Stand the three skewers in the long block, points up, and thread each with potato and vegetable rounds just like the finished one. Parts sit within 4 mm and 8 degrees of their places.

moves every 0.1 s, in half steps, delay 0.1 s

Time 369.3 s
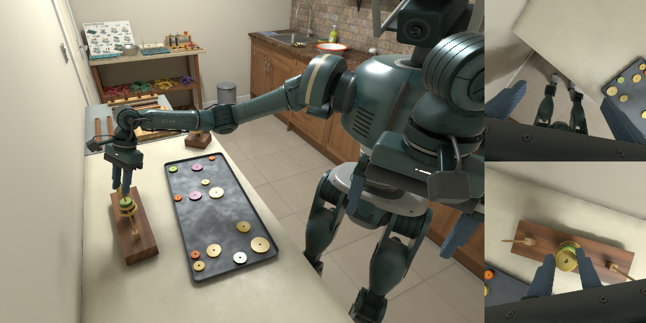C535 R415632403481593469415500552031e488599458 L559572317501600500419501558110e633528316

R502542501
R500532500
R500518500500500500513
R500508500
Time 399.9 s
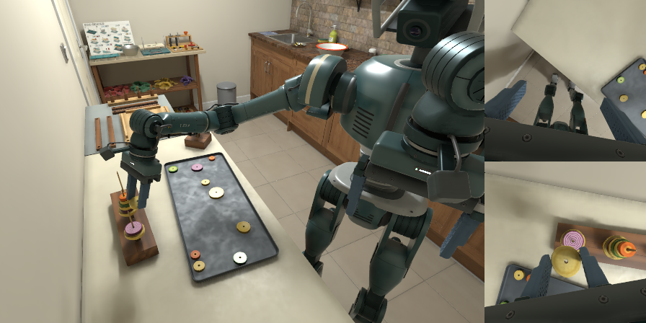C535 R432625383478593471422501563042e488598455 L559572317501600500419501558110e633528316

R486514493
hold
hold
hold
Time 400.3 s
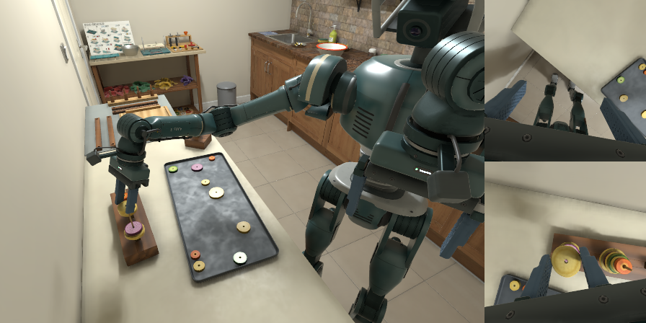C535 R427627381477593471422500563042e487598451 L559572317501600500419501558110e633528316

R500508500
R502516499
R501522498
R499526498
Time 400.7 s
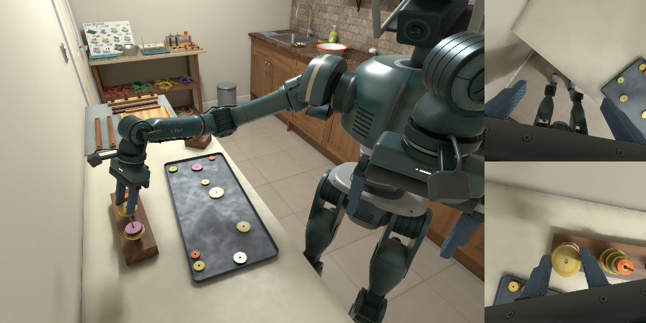C535 R427629381477593472422500563042e487598451 L559572317501600500419501558110e633528316

R500536500e509518496
R501548502e512524497
R502558499e511522501
R500560500
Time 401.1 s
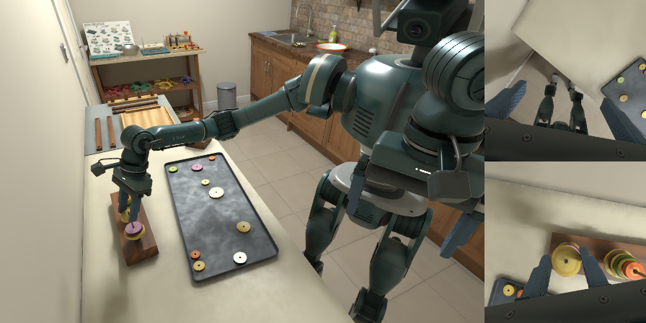C535 R427636381477593471422500563042e489602451 L559572317501600500419501558110e633528316

R500544500
R500524500500500500515
hold
hold
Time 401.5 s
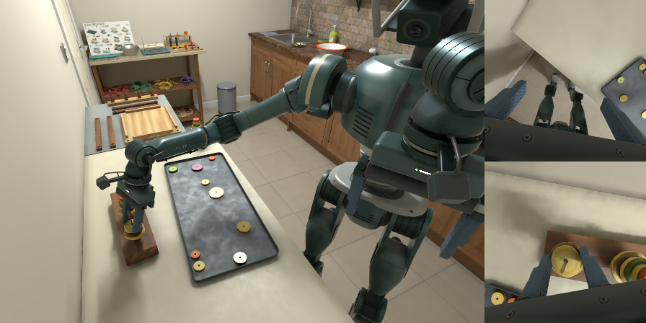C535 R427646381477593471422500563044e491604452 L559572317501600500419501558110e633528316

R500500500
hold
hold
R500484500
R500462500
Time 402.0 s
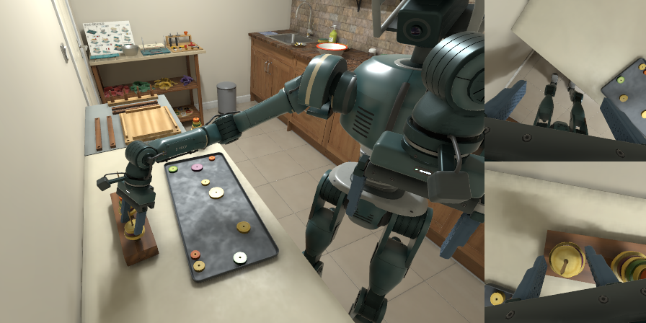C535 R427646381477593471422500563057e491605452 L559572317501600500419501558110e633528316

R502430499
R511412495500498500500
R531426486500490500500
R557460474499482498494
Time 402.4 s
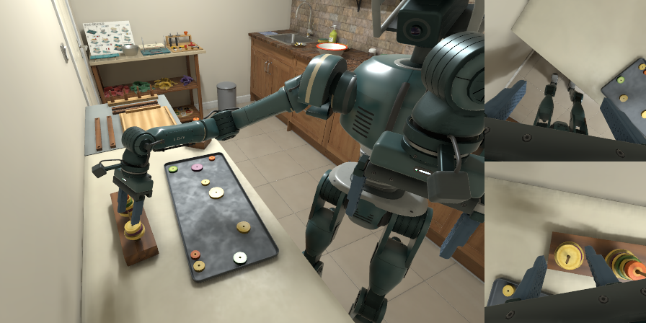C535 R428633380477593471422500563057e488600452 L559572317501600500419501558110e633528316

R581500464499476498500
R597526460500472500500e517532508
R603540460500468500500
R604540464500466500500
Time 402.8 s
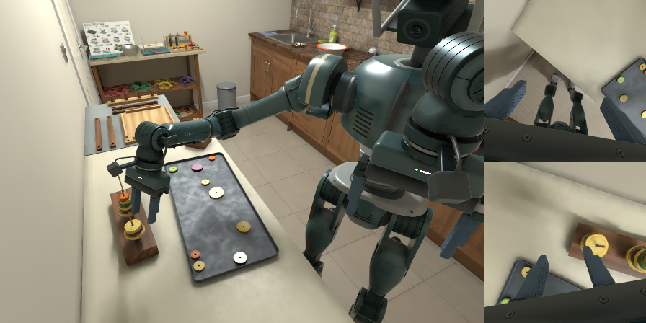C535 R444631374482593468413500549051e490603454 L559572317501600500419501558110e633528316

R607540474500468500500
R609540482499468498500
R611540491499468498500
R611542498499468498500
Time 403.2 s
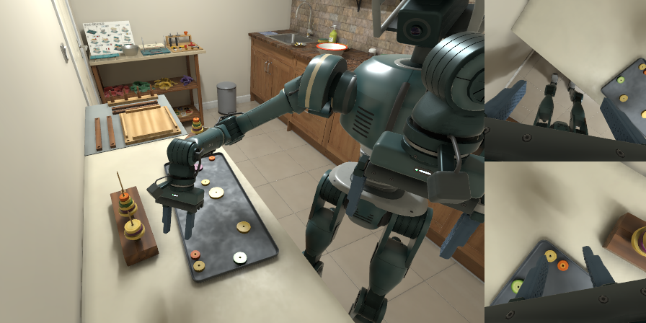C535 R467639368490593464404500527051e494609457 L559572317501600500419501558110e633528316

R611540506500468500500e524526527
R609538513500468500500
R604538516499470498500
R591538515501474498500
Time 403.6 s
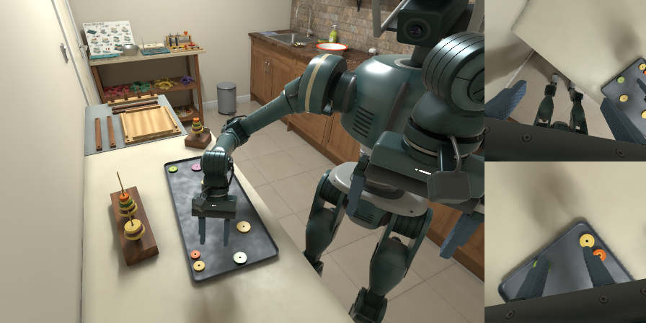C535 R491647369499593463400500504051e498614463 L559572317501600500419501558110e633528316

R561536511500482500500
R532534504500490500500
R511522501
hold
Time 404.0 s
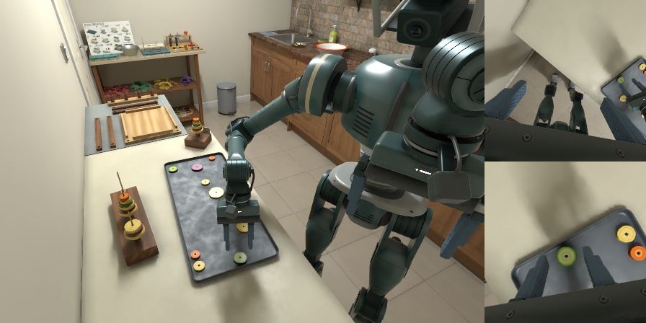C535 R505655372504593463400501490051e501616466 L559572317501600500419501558110e633528316

hold
hold
R500510500
R500522500
R500540500
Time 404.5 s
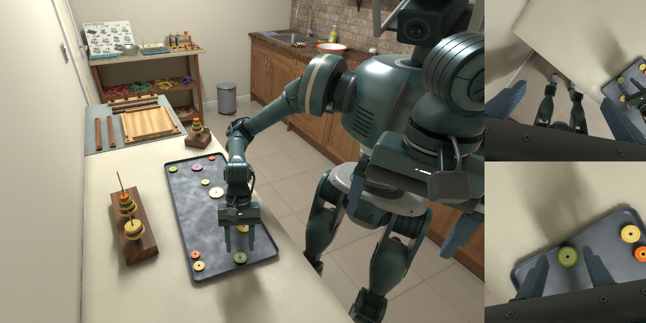C535 R505657372505593463401501490051e502617466 L559572317501600500419501558110e633528316

R498548501500500500497
R501542502
R500528500
R500514500500500500497
